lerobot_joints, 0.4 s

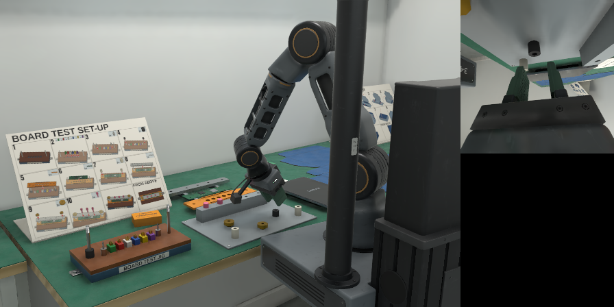R joints -25 17 135 -47 48 -36, 362 28 865, 10 -56 -82, 98 17 0, 34. Torso joints 452. Base. Camera -693 756 1322, 85 -47 -25, -48 -88 -1
{"j1.pos": -25.2, "j2.pos": 17.5, "j3.pos": 135.5, "j4.pos": -47.2, "j5.pos": 48.3, "j6.pos": -36.1, "grip.pos": 36, "t1.pos": 451.6, "forward.pos": 0.0, "left.pos": 0.0, "turn_left.pos": 0.0}

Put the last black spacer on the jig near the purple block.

{"j1.pos": -24.7, "j2.pos": 19.9, "j3.pos": 135.5, "j4.pos": -49.0, "j5.pos": 46.8, "j6.pos": -33.6, "grip.pos": 36, "t1.pos": 451.6, "forward.pos": 0.1, "left.pos": 0.0, "turn_left.pos": 0.0}
